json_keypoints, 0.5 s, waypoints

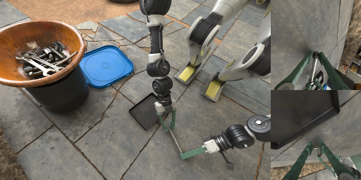R 461 3 40, 27 57 -77, -84 53 10, 23. L 532 137 41, 59 -41 -70, 59 -37 72, 22. Camera 793 -37 747, -47 -29 -83, -62 78 8
{"right": {"points": [427.8, -65.6, 132.4, 478.6, -8.3, 37.6, 442.5, 14.7, 41.9]}, "left": {"points": [460.5, 185.4, 125.0, 544.2, 128.9, 56.7, 519.2, 144.6, 26.3]}}

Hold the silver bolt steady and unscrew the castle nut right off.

{"right": {"points": [396.9, -68.2, 156.9, 430.6, 3.5, 66.2, 416.1, 16.1, 73.1]}, "left": {"points": [449.0, 188.6, 150.2, 521.1, 123.0, 79.6, 511.4, 131.6, 64.4]}}
